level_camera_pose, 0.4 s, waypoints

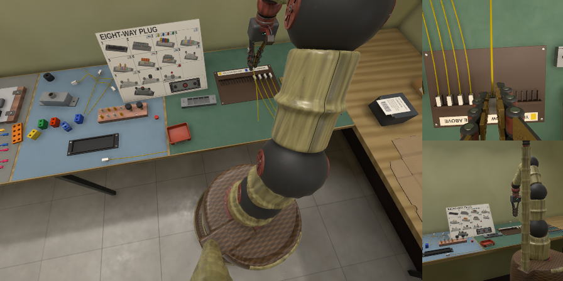R 177 571 623, -1 100 -1, -99 -1 -17, 9. Base. Camera 737, 0 91 42, 100 0 0
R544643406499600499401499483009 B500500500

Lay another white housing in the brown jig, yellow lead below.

R550662415499600500403499477007
